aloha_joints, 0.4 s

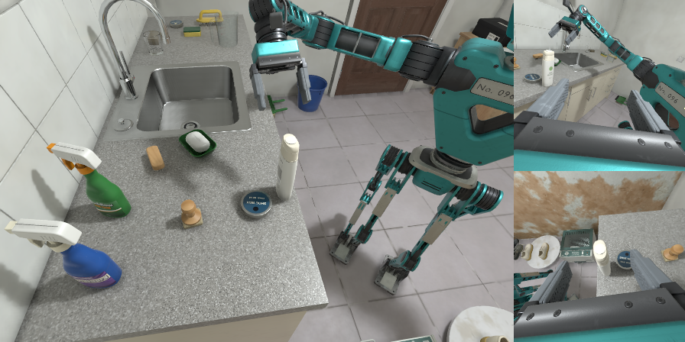R joints 111 80 -86 82 -54 82 -46, 475 -409 266, 44 60 -67, 80 -60 0, 94. L joints 46 29 -16 110 -56 79 -30, 372 61 286, -24 -97 -7, -97 23 12, 94. Torso joints 197. Camera 911 -161 587, -54 -39 -75, -60 80 1
[0.800, 0.505, -0.274, 1.914, -0.983, 1.374, -0.525, 1.00, 1.942, 1.401, -1.507, 1.431, -0.940, 1.431, -0.799, 1.00, 0.197]

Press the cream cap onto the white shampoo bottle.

done
